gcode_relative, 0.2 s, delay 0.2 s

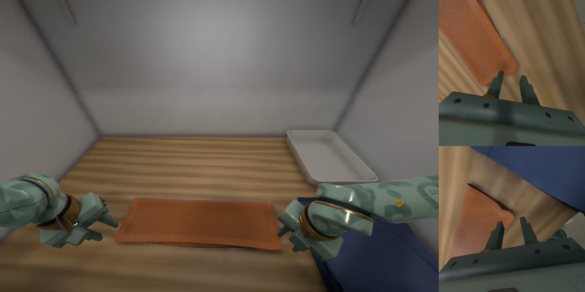R 339 -184 856, 11 10 -99, -73 -67 -15, 35. L 365 311 855, 14 -17 -98, -66 72 -22, 35. Base. Head 0 40. Camera 181 0 1311, 76 0 -65, 0 -100 0

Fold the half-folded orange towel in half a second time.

T1 G91 G1 X-0.2 Y-0.2 Z0.5
T2 G91 G1 X-0.1 Y0.2 Z0.4 A0.5 B0.0 C0.0 S34.8
